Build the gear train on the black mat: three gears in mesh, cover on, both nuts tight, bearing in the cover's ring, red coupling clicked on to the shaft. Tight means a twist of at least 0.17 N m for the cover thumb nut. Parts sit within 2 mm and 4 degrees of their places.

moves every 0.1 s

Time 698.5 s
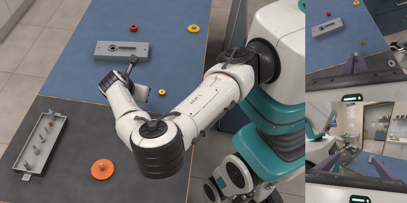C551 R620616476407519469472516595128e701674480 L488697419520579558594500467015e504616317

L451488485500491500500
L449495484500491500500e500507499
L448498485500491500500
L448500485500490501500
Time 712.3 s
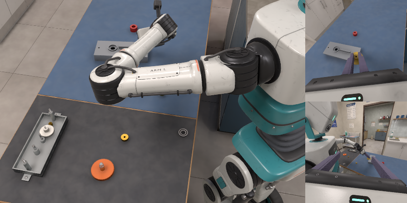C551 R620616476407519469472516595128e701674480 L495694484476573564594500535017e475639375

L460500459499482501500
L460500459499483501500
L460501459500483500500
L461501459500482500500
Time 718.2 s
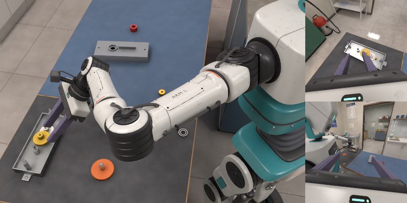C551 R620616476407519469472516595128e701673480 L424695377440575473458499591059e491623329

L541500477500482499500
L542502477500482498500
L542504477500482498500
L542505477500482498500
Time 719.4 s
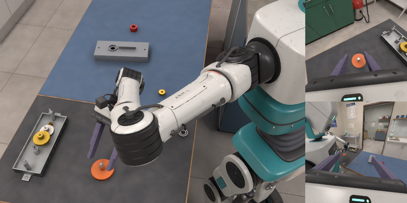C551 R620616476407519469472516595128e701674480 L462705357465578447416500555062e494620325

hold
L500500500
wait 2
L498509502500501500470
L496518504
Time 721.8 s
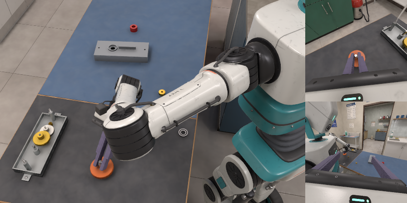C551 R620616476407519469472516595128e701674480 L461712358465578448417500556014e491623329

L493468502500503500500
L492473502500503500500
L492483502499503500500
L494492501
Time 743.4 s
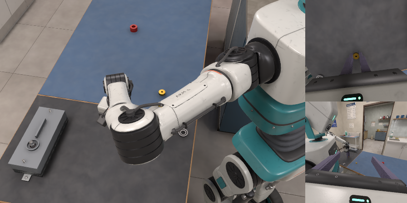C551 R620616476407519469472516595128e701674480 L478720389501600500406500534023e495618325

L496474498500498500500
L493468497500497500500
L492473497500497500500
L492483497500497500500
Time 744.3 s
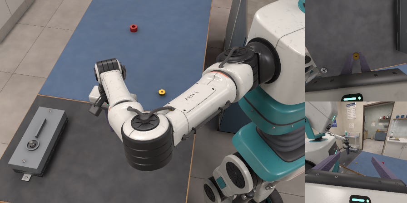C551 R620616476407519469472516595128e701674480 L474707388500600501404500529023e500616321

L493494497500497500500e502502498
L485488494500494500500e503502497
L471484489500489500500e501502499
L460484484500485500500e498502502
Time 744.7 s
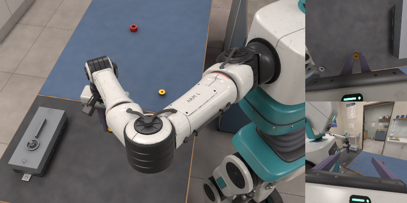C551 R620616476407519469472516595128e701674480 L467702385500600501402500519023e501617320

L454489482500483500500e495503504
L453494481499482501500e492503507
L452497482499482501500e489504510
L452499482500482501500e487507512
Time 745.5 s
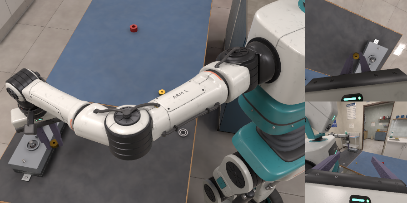C551 R620616476407519469472516595128e701674479 L425698368501600501406502465023e490622331

L454500482499483502500
L457500483499484501500
L466502487499487501500
L477505491499491501500
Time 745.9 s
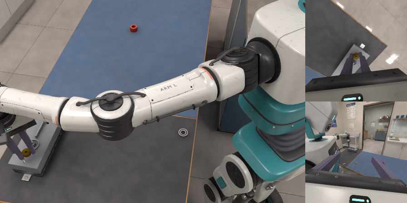C551 R620616476407519469472516595128e701674479 L408699361501600502417502444023e481629346

L488504495
L495502499499499501500
hold
hold
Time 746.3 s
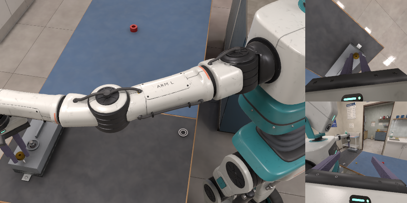C551 R620616476407519469472516595128e701674479 L404700360500600500419500441023e479630350

hold
hold
hold
L501506499
L501512499
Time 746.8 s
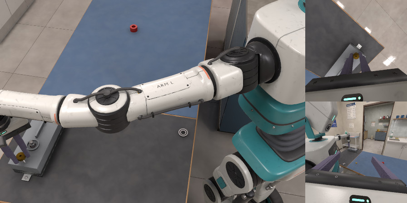C551 R620616476407519469472516595128e701674480 L405702360500600500419500441023e479630350

L500513499
L500511500
L500506499
hold
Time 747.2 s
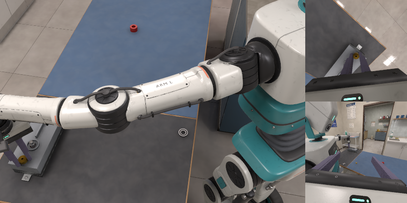C551 R620616476407519469472516595128e701674479 L404706360500600501419500441023e479631350

hold
L500500499499522500500
L500500499499545500500
L500500499500552500500
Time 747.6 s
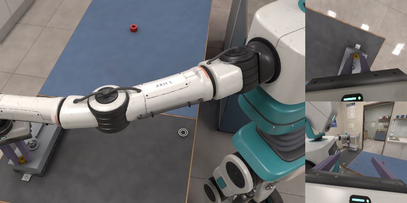C551 R620616476407519469472516595128e701674479 L404706360500600500402500481023e479631351

L500500499500552501500
L500500499500553501500
L500500499500553500500
L500500499500553500500
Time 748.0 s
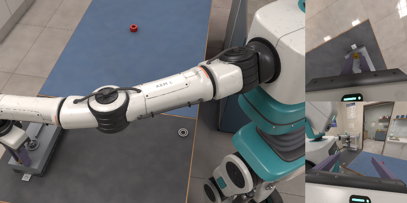C551 R620616476407519469472516595128e701674479 L404706360500600500418500557023e479632351

L500500499500553500500
L500500499500553500500
L500500499500553500500
L500500499500553500500
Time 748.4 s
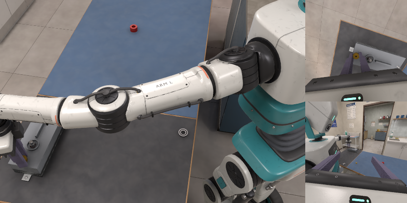C551 R620616476407519469472516595128e701674479 L404706360500600500486500599023e479632351

L500500499500552500500
L500500499500552500500
L500500499500553500500
L500500499500553500500
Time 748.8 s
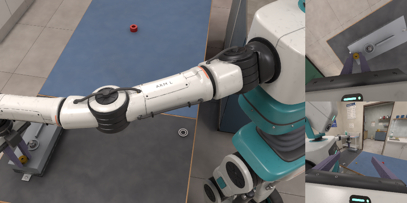C551 R620616476407519469472516595128e701674479 L404706360500600500561500579023e479632351

L500500499500553500500
L500500499500553500500
L500500499500553500500
L500500499500553500500
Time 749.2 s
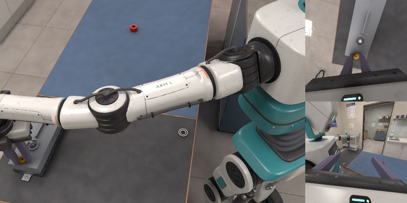C551 R620616476407519469472516595128e701674479 L404706360500600500600500510023e479632351

L500500499500553500500
L500500499500553500500
L500500499500552500500
L500500499500552500500
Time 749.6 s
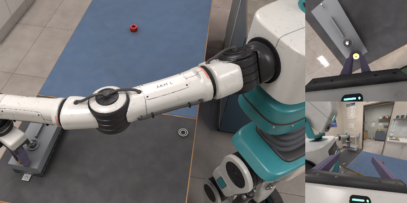C551 R620616476407519469472516595128e701674479 L404706360500600500576500435023e479632350

L500500499500553500500
L500500499500553500500
L500500499500549500515
L500500499500531500511
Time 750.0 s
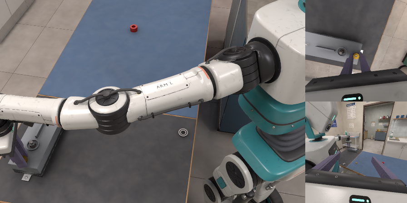C551 R620616476407519469472516595128e701674479 L404706360500600500512500401024e479632350

hold
hold
hold
hold
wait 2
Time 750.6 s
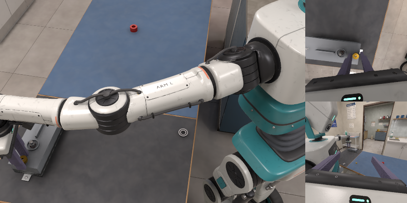C551 R620616476407519469472516595128e701674480 L404706359500600500508500400034e479632350

L500500501500478500500
L500500501500455500500
L501501500500447500500
L500500500500446500500
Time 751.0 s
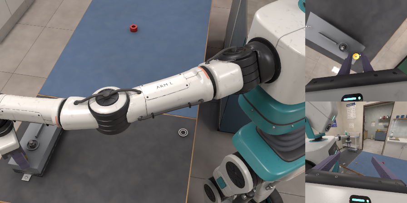C551 R620616476407519469472516595128e701674479 L405706360500600500558500419034e479632350

L500500500500446500500
L500500501500447500500
L500500500500447500500
L500500500501446500500
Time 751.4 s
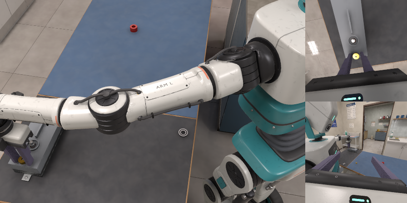C551 R620616476407519469472516595128e701674479 L405706360500600499599500488034e479632351

L500500500500446500500
L500500500500447500500
L500500501500447500500
L500500500500446500500
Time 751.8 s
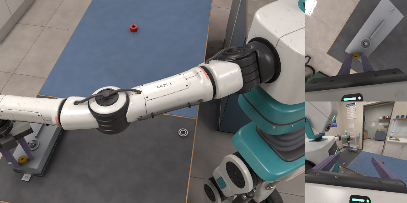C551 R620616476407519469472516595128e701674480 L405706360501600500577500564034e479632351

L500500500500446500500
L500500500500447500500
L500500500500447500500
L500500500500447500500
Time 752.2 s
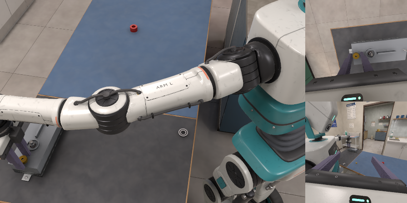C551 R620616476407519469472516595128e701674479 L405706360501600500505500600034e479632351

L500500500500446500500
L499500500499446500500
L499500500499447500500
L500500501500447500500
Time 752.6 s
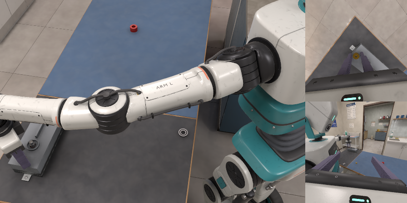C551 R620616476407519469472516595128e701674479 L404706360500600500431500572034e479633351

L501500500500446500500
L500500500500446500500
L500500500500447500500
L500500501500447500500
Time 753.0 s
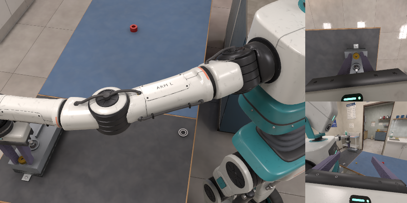C551 R620616476407519469472516595128e701674479 L405706360500600500400500498034e479632350

L500500500500447500500
L500500500500447500500
L500500500500446500500
L500500500500450500500
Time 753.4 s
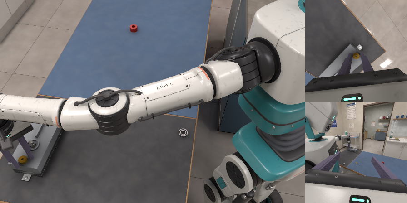C551 R620616476407519469472516595128e701674479 L404706360500600500433500426034e479632350

L501500500500469500500
hold
hold
L500500500500500500478
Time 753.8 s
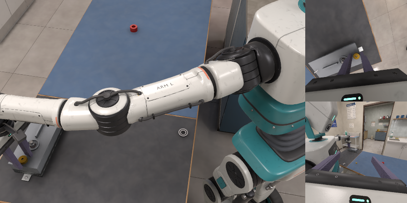C551 R620616476407519469472516595128e701674479 L405706360499600500456499410034e479632349

hold
hold
hold
L500500501501504499500
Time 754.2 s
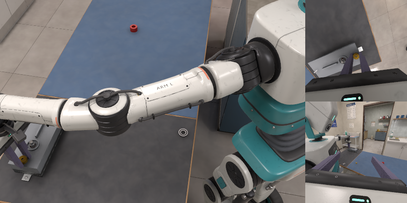C551 R620616476407519469472516595128e701674479 L405706360499600500456499410024e479632349

L500500501501523499500
L500500501500543500500
L500500501500552500500
L500500501500554500500
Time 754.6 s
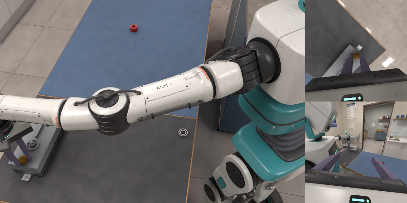C551 R620616476407519469472516595128e701674479 L404706360500600500416500446023e479633351

L500500501500554500500
L501500501500554500500
L501500501500554500500
L501500501500554500500
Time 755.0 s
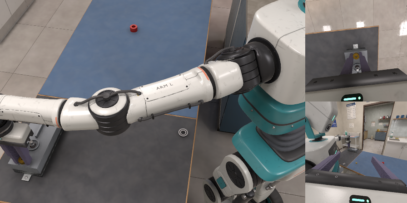C551 R620616476407519469472516595128e701674479 L404706360500600500403500525023e479633350

L501500501501554500500
L501500501500554500500
L501500501500553500500
L501500501500553499500
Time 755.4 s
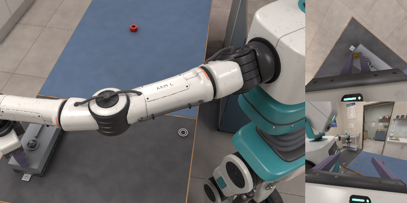C551 R620616476407519469472516595128e701674479 L404706360500600500453500588023e479633350

L501500501500554499500
L501500501500554500500
L501500501500554500500
L501500501500554499500
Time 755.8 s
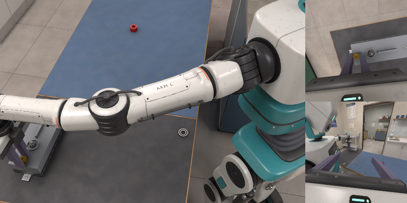C551 R620616476407519469472516595128e701674479 L404706360500600500532500595023e479633350

L501500501500554499500
L501500501500554500500
L501500500500553500500
L501500500500553499500
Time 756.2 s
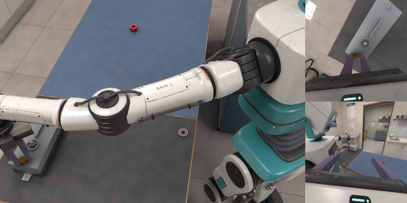C551 R620616476407519469472516595128e701674479 L404706360500600500591500541023e479633350

L501500501500554500500
L501500501500554500500
L501500500500554499500e499498501
L501500500500554499500
